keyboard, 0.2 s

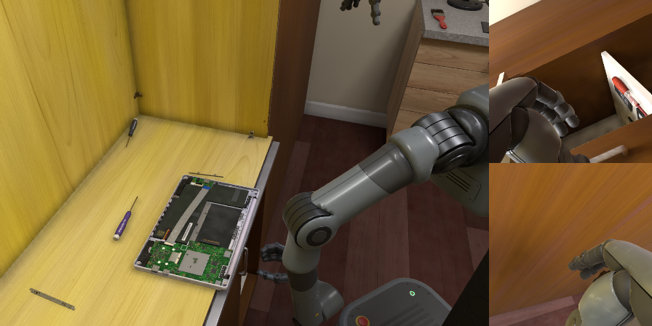R 334 423 1174, 0 100 0, -50 0 87, 96, tips 17 -13 122, 29 106 124, 6 107 125, -18 107 121. L 100 1027 789, -93 24 27, -27 6 -96, 35, tips 17 -21 124, 26 -72 125, 6 -72 125, -15 -72 121. Camera 1582, 3 63 77, 100 -4 0

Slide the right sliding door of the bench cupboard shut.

L> a16 r4 s2 k2 e2 j2 x1
